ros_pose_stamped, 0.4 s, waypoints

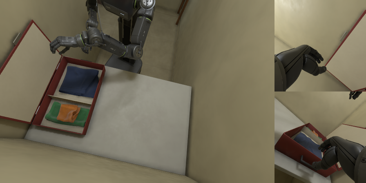R 393 -102 151, 40 7 -91, 90 17 41, 44, tips 12 11 105, 17 67 106, 3 68 105, -11 68 102, -23 69 92. L 644 -26 486, 68 -37 -64, -32 63 -71, 18, tips 13 -24 104, 18 -55 105, 4 -55 105, -10 -56 102, -24 -57 92. Base. Camera 867 477 1097, -35 -8 -93, -46 88 10
right_pose: {position: {x: 0.3933, y: -0.1019, z: 0.1514}, orientation: {x: 0.626, y: 0.752, z: 0.158, w: 0.136}}
right_gripper: {position: 0.0438}
right_thumb: {thumb_x: 0.0123, thumb_y: 0.0112, thumb_z: 0.1048}
right_index: {index_x: 0.0174, index_y: 0.0673, index_z: 0.1057}
right_middle: {middle_x: 0.0033, middle_y: 0.0677, middle_z: 0.1053}
right_ring: {ring_x: -0.0105, ring_y: 0.0677, ring_z: 0.1021}
right_little: {little_x: -0.0228, little_y: 0.0694, little_z: 0.0916}
left_pose: {position: {x: 0.6438, y: -0.0263, z: 0.4856}, orientation: {x: -0.293, y: 0.856, z: -0.315, w: 0.288}}
left_gripper: {position: 0.0181}
left_thumb: {thumb_x: 0.0127, thumb_y: -0.0240, thumb_z: 0.1042}
left_index: {index_x: 0.0177, index_y: -0.0545, index_z: 0.1049}
left_middle: {middle_x: 0.0036, middle_y: -0.0550, middle_z: 0.1053}
left_ring: {ring_x: -0.0103, ring_y: -0.0558, ring_z: 0.1017}
left_little: {little_x: -0.0235, little_y: -0.0567, little_z: 0.0921}
base: {forward: 0.0000, left: 0.0000, turn_left: 0.000}

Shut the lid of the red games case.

right_pose: {position: {x: 0.3925, y: -0.1020, z: 0.1518}, orientation: {x: 0.626, y: 0.751, z: 0.158, w: 0.136}}
right_gripper: {position: 0.0435}
right_thumb: {thumb_x: 0.0124, thumb_y: 0.0109, thumb_z: 0.1048}
right_index: {index_x: 0.0173, index_y: 0.0675, index_z: 0.1057}
right_ring: {ring_x: -0.0105, ring_y: 0.0671, ring_z: 0.1020}
right_little: {little_x: -0.0228, little_y: 0.0696, little_z: 0.0916}
left_pose: {position: {x: 0.6423, y: -0.0266, z: 0.4865}, orientation: {x: -0.292, y: 0.855, z: -0.316, w: 0.289}}
left_thumb: {thumb_x: 0.0127, thumb_y: -0.0236, thumb_z: 0.1040}
left_index: {index_x: 0.0177, index_y: -0.0547, index_z: 0.1050}
left_middle: {middle_x: 0.0036, middle_y: -0.0545, middle_z: 0.1048}
left_ring: {ring_x: -0.0103, ring_y: -0.0557, ring_z: 0.1018}
left_little: {little_x: -0.0235, little_y: -0.0566, little_z: 0.0921}
base: {forward: -0.0036, left: -0.0115, turn_left: -0.164}
